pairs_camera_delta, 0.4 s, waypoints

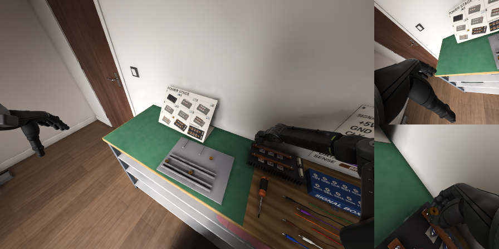R 423 109 747, 0 76 65, 23 -63 74, 13, tips 12 28 104, 21 54 105, 5 52 104, -8 36 47, -18 35 43. L -377 40 352, 0 76 65, 13 64 -75, 81, tips 13 10 103, 18 -89 104, 3 -90 105, -11 -90 102, -24 -88 86. Base. Camera 664, 0 -76 -65

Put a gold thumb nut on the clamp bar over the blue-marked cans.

R: position x=-2 y=+0 z=+1 grip=-12 thumb thumb_x=+2 thumb_y=+14 thumb_z=-5 index index_x=-1 index_y=-8 index_z=-2 middle middle_x=+0 middle_y=-6 middle_z=-3 ring ring_x=+0 ring_y=+0 ring_z=+0 little little_x=+0 little_y=+0 little_z=+0 | L: position x=+0 y=+0 z=+0 | base forward=+0 left=+0 turn_left=+0.0
